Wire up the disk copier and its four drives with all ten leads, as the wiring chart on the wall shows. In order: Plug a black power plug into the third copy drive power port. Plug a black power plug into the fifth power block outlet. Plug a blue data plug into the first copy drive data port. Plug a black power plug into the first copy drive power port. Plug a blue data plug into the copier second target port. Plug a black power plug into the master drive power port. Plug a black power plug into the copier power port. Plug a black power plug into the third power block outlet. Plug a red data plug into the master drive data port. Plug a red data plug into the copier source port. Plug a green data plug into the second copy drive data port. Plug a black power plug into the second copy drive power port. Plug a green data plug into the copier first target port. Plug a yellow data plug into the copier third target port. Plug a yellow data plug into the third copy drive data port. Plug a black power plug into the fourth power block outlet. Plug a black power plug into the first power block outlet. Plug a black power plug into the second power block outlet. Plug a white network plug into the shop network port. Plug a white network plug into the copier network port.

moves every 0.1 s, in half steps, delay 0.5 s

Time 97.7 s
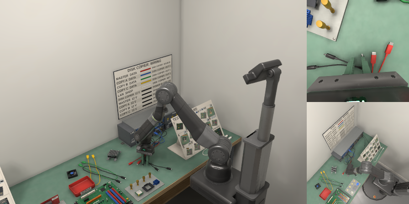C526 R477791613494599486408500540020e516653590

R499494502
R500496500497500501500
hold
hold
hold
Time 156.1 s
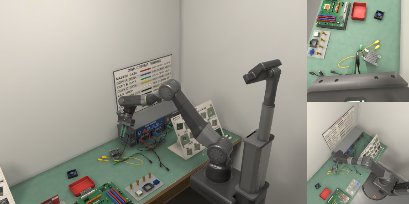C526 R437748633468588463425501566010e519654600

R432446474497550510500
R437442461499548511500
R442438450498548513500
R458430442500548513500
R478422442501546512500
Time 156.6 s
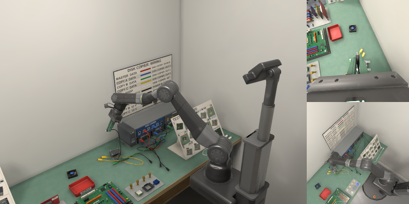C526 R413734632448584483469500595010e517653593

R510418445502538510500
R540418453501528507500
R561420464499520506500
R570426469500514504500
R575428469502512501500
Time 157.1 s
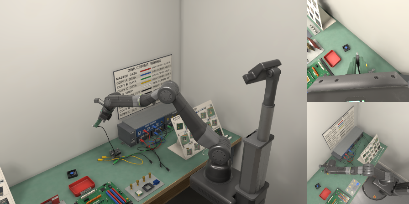C526 R401718620438578506509500600010e519646578

R573430468500510500500
R566436473499510502500
R556448479500508500500
R533470488500504500500
hold
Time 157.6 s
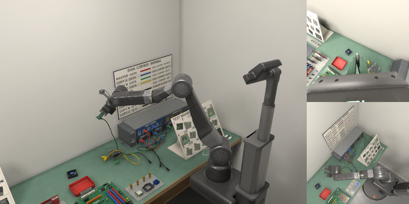C526 R418695608436575519529500596010e539632568

hold
R502498501
hold
hold
hold
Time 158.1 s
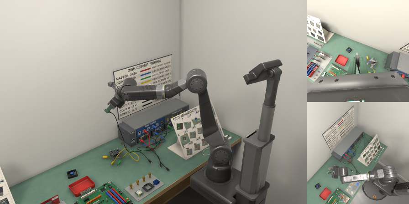C526 R427686604437574522533500594010e551627565

hold
hold
hold
hold
hold
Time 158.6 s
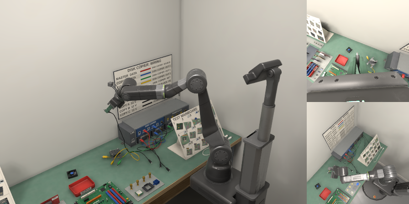C526 R427686604437574522533500594010e551627565

R504464502501502503500
R504430505504502506500
R506408505504502509500
R506400505503502511500
R504396505502502510500
R504396506503502508500
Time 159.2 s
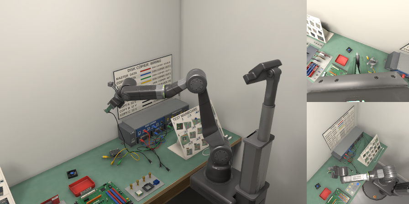C526 R427685604437574522533500594010e552627564

R505396507504502509500
R506398505503502511500
R506408505503502511500
R504426505503502508500
R504458502
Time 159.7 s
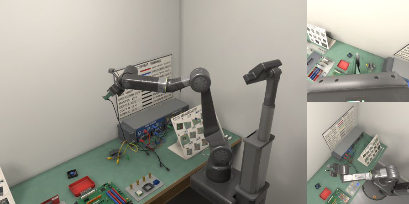C526 R427657606431568526535500594010e556626564

R502484501
hold
hold
hold
hold
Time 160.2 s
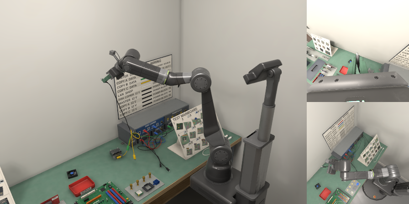C526 R428636607427562529537500593010e555626564

R504498500
hold
R504498500
hold
R504498500
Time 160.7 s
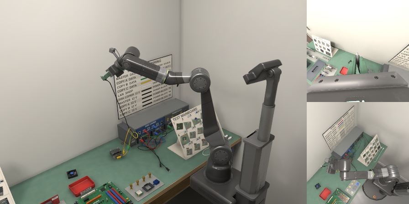C526 R428636607427562529537500593010e555626564

hold
R504498500
hold
hold
hold
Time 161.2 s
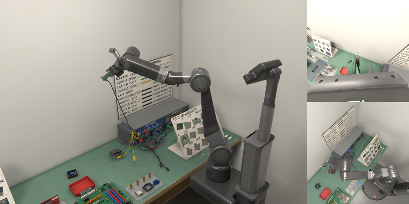C526 R428636607427562529537500593010e555626564

hold
hold
hold
hold
hold
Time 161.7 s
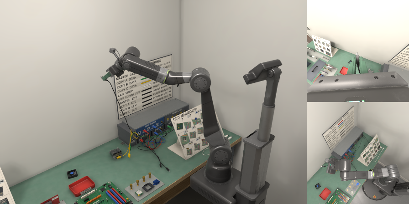C526 R428636607427562529537500593010e556626564

hold
hold
hold
hold
hold
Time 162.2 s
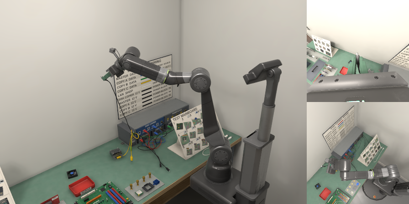C526 R428636607427562529537500593010e556626564

hold
hold
hold
hold
hold
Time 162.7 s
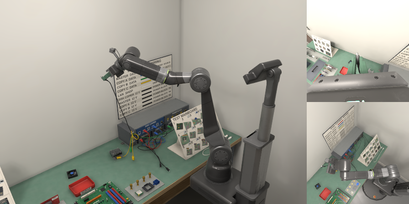C526 R428636607427562529537500593010e556626564

hold
hold
hold
hold
hold
